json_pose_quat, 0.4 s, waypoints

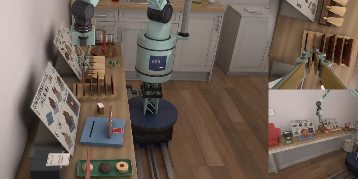R 586 -519 181, -15 -2 -99, -6 100 -1, 5. Base. Camera 2137 -440 944, -86 12 -50, 10 99 6
{"arm": {"position": [0.586, -0.519, 0.181], "rotation": [0.077, 0.028, -0.997, 0.010], "gripper": 0.005}, "base": [0.000, 0.000, 0.000]}

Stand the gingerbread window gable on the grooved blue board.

{"arm": {"position": [0.675, -0.506, 0.239], "rotation": [0.032, 0.245, -0.968, 0.037], "gripper": 0.000}}
